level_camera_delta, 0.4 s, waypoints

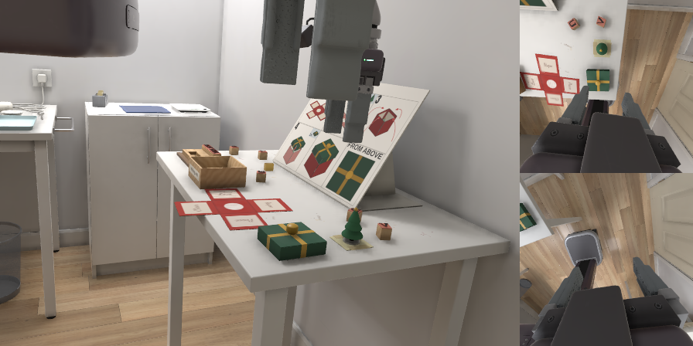R 30 11 302, 0 100 0, 26 0 -97, 94. L 138 105 664, -1 100 0, 26 0 -97, 62. Base. Camera 313, 2 27 96, 100 -8 0

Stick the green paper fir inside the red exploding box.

R499500500500500500500 L554615543500500499485 B500500500
